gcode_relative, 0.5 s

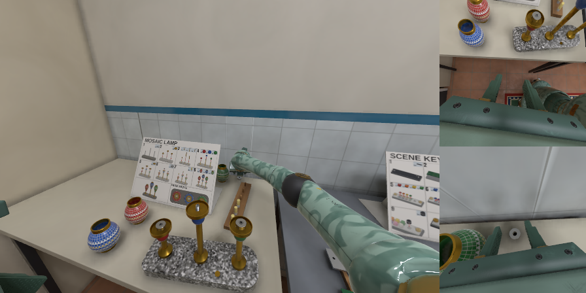R 738 -589 50, 51 -49 -71, -68 -74 2, 49. L 483 97 180, 23 -45 -86, -89 -46 0, 45. Base. Head -36 20. Camera 201 -55 482, 76 -55 -34, -59 -81 0

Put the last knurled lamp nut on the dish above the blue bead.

T1 G91 G1 X0.2 Y0.7 Z-28.7
